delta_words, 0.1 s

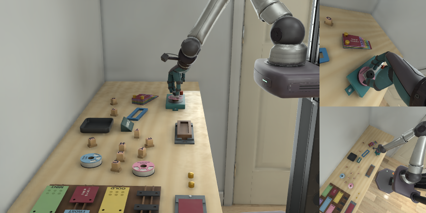R 62 449 1547, -1 100 0, -37 0 93, 33, tips 15 23 124, 23 70 125, 6 71 125, -10 40 66, -21 39 59. Base. Camera 516, 0 32 95, 100 1 0

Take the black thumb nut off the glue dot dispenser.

R right 3 down 1 near 3 cw 38 tipright 1 close 1t500500500i500500500m500500500r500500500l500499499 B500500500
